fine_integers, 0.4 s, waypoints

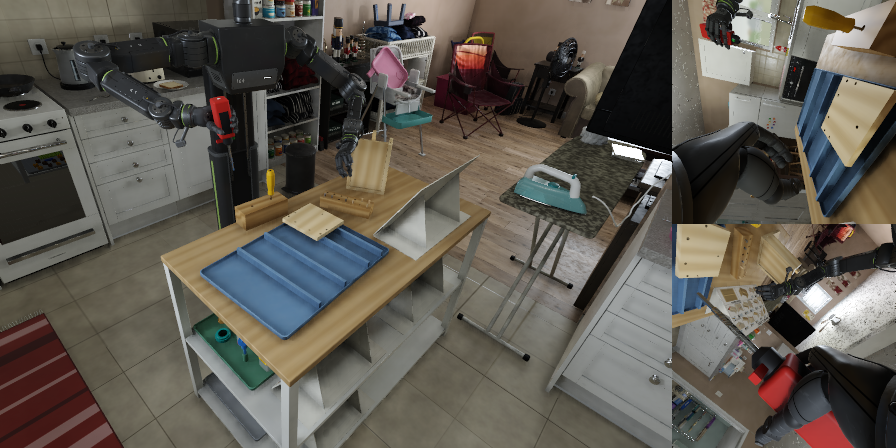R 515 -301 1236, 99 17 -1, -17 99 0, 30, tips 12 -1 106, 22 45 100, 4 38 100, -12 39 99, -24 48 90. L 553 119 994, 63 -11 -77, -18 94 -28, 21, tips 13 -23 105, 19 -56 105, 6 -57 105, -9 -34 55, -18 -33 50. Base. Camera 1462 -765 1646, -60 56 -57, 64 76 7
51460,-30079,123566,-1347,15811,1346,3026,1220,-127,10574,2189,4531,9996,384,3786,9972,-1201,3945,9859,-2423,4825,8961,55263,11910,99352,-3546,24487,-2780,2119,1296,-2260,10458,1947,-5624,10538,556,-5655,10476,-856,-3359,5548,-1806,-3297,4989,0,0,0

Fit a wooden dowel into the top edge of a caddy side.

51456,-30022,123608,-1355,15833,1340,1531,967,2284,10781,1633,3156,9276,461,3145,9477,-854,3157,9324,-2025,4152,8651,56941,17321,92529,-7308,28450,-3107,2153,1303,-2233,10463,1947,-5619,10493,557,-5595,10431,-857,-3422,5552,-1794,-3298,4964,2,-20,1
